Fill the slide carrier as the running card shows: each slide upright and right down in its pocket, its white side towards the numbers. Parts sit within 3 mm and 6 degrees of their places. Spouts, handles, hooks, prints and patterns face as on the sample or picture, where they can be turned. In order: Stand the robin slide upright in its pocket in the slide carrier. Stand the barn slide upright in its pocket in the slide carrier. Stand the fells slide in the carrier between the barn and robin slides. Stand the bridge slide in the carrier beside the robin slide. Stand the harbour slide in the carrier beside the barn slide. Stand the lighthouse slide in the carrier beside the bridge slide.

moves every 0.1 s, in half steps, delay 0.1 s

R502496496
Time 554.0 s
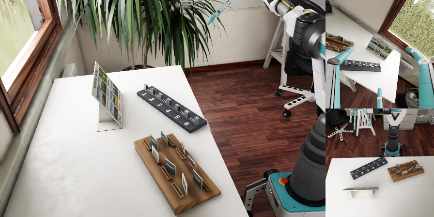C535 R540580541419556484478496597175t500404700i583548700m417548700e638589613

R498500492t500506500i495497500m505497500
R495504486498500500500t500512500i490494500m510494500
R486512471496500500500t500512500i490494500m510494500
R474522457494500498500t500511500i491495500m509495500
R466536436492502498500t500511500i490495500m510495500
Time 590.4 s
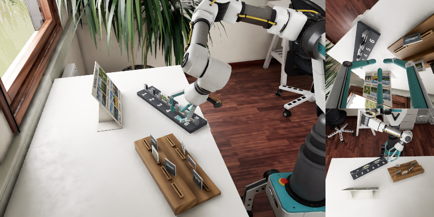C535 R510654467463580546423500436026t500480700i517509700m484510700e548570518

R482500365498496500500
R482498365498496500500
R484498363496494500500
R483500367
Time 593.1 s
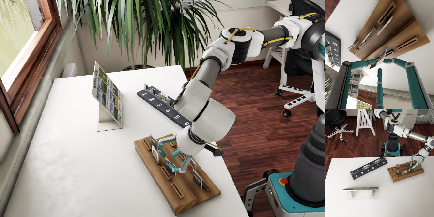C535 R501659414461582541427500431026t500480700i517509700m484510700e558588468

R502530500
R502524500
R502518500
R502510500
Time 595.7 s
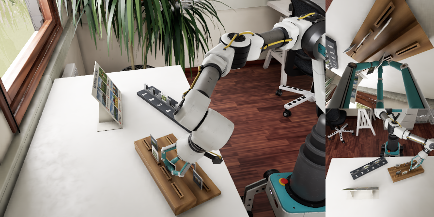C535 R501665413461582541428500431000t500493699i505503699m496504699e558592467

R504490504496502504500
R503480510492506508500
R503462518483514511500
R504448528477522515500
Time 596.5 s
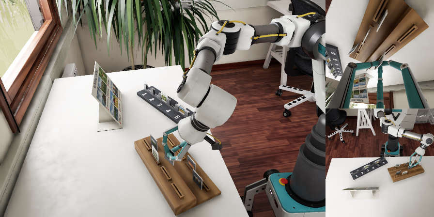C535 R502656420457584532418479446000t500493699i504503699m496504699e552586481

R505490552465532512500
R503496554465532512500
R503496552465534510500
R503496552465534508500
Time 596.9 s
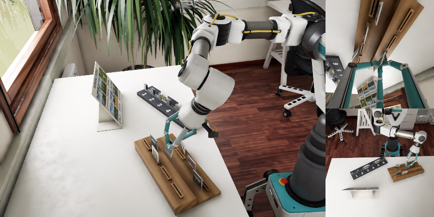C535 R502654429455587521412462471000t500493699i504503699m496504699e546585501

R505496552466534506500e489526592
R503498552466534504500
R503498552466534502500
R503498552466534500500
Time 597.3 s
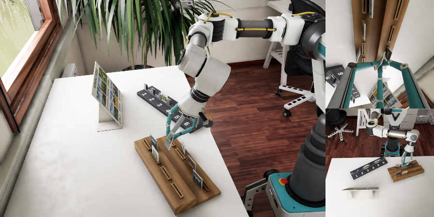C535 R502654436456589513410456493000t500493699i504503699m496504699e545588513

R503498552466534498500
R503496550466534498500
R503498550466536496500
R503498550466536494500
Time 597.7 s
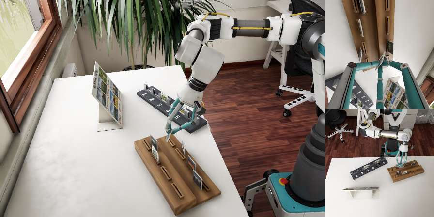C535 R503654444458591504411458519000t500493699i504503699m496504699e545592528

R503498550466536492500
R503498552468536490500
R501496552468536490500
R501498552469536488500
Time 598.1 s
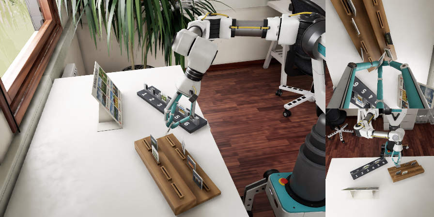C535 R503654452462592494416468545000t500493699i504503699m496504699e548597541

R501496550471536486500
R501498550471536484500
R503498550473536482500
R503498550473536480500
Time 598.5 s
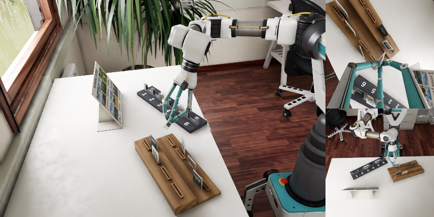C535 R504654460467593485426484565000t500493699i504503699m496504699e552602553

R501498550475538479500
R501498550477538479500
R499498550479538477500
R501498550479536477500
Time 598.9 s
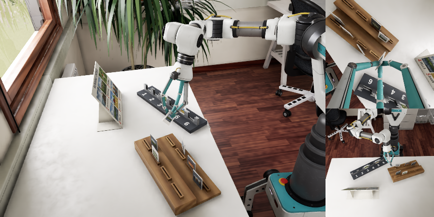C535 R504654469474594478441503581000t500493699i504503699m496504699e557606563

R501496548481536475500
R501498550481538475500
R501498548483538473500
R501498548485538473500
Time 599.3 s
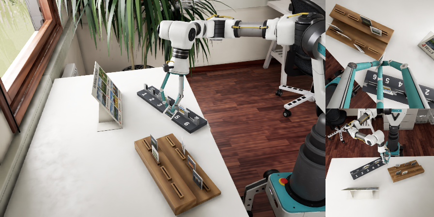C535 R505654477483594472461520590000t500493699i504503699m496504699e561609569

R501498548488538471500
R501498548490538471500
R501498550490538471500
R501498550492538469500
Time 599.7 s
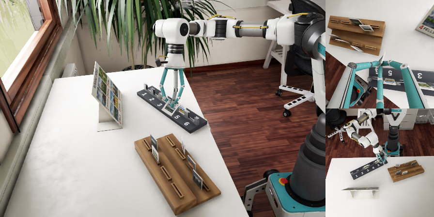C535 R505654486492594467489532594000t500493699i504503699m496504699e566610575

R501498548494538470500
R501496548496538470500
R501498546498538470500
R501498548500538470500
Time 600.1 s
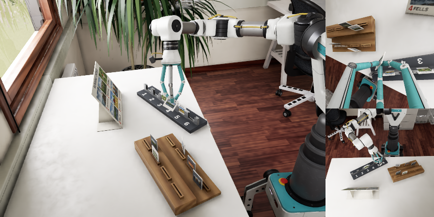C535 R506655493500593464513535593000t500493699i504503699m496504699e567611577

R501498548502538470500t499514495i485490493m513491494
R501498548502538470500
R501496546504538470500
R501498546506538468500
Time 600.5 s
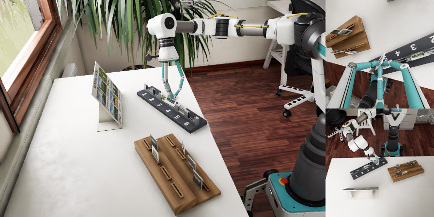C535 R506655501508593463539531587000t500493699i504504699m496504699e569611579

R501498546508538468500
R501500546510538470500
R502504542510538470500
R502510536512538473500
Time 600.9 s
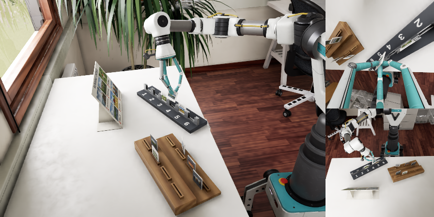C535 R507655509517592464561519577000t500493699i504504699m496504699e569610579

R501518526511534475500
R501522518511530479500t499513495m512491494
R501520510509522484500
R502514504507514490500
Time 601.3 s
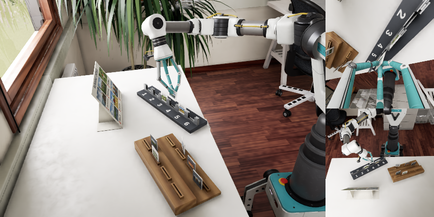C535 R507658514523591465577505564000t500493699i504504699m496504699e568610578

R502508500
hold
hold
R502496498500500500500
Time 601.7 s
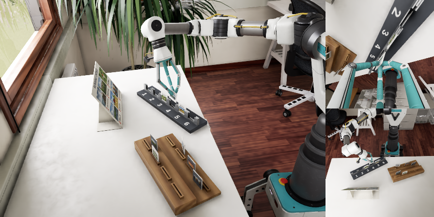C535 R507660515525591466580501560000t500493699i504504699m496504699e568610578

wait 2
R502498498
R502502496
R504506496502500500500
R504510496
R504510496
R502510496
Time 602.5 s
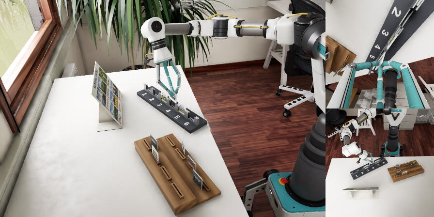C535 R507661515525591467580500560000t500493699i504504699m496504699e568611578

R504510496
R502510498498500498500
R502512500494500496500
R498512504490500493500
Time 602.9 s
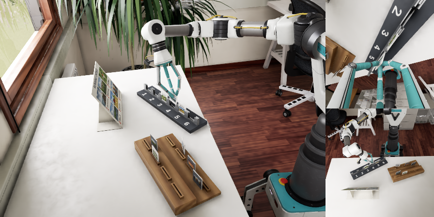C535 R507663514525591467580500560000t500493699i504504699m496504699e568612578

R496512504486500491500
R496512506487500489500
R496512506485500489500
R498512506486500491500
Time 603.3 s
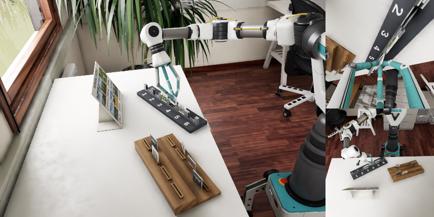C535 R507665515529587461580500560000t500493699i504504699m496504699e568614577

R500512504
R502512500
R502512498
R502512498
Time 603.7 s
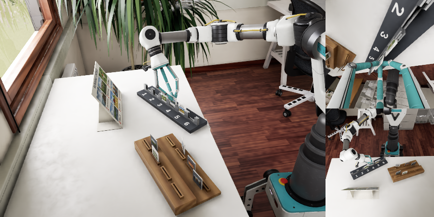C535 R506667516533583456580501560000t500493699i504504699m496504699e567616575

R502514498
R502514498
R502512498
R502508498
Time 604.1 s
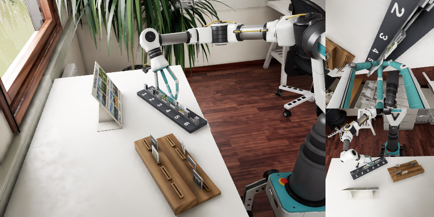C535 R506670516533584456580501560000t500493699i504504699m496504699e567617575

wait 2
Rt499510496i489492495m509494496
Rt500503499i496497499m503498499
Rt500499500i501500500m499500500
Rt500499500i501500500m499500500
Rt500498500i502501500m499501500
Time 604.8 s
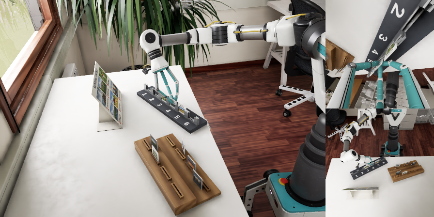C535 R506671516533584456580501560002t500492699i505504700m494505699e567617575

Rt500498500i502501500m498501500
Rt500494500i507503500m495503500
Rt500495500m494502500
Rt500497500
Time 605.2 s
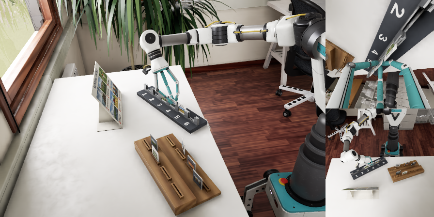C535 R506671516533584456580501560008t500489699i508506700m492506699e567618575

Ri502500500m498500500
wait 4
R502496496
hold
hold
R502488498t500495500i504502500m496502500
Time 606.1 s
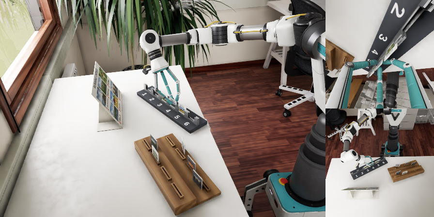C535 R506671515533584456580501560016t500485699i513507700m488508699e567617575

R502478498
R500460496m496502500
R499444490500500498500
R495434474
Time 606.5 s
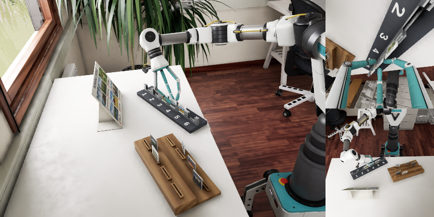C535 R506669515533584456580501560025t500481699i516509700m484509699e567616575

R491436453498502498500
R484452425498504498500
R477468403496504498500
R473484382496504496500
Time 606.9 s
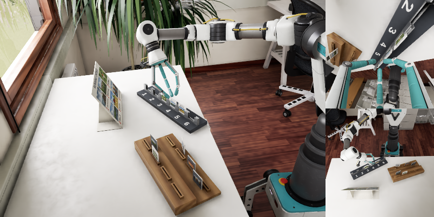C535 R504659509533583455580500559026t500480699i516509700m483510699e564613571

R467492370496506498500
R466496364496506498500
R468498362496506498500
R468498362496506498500
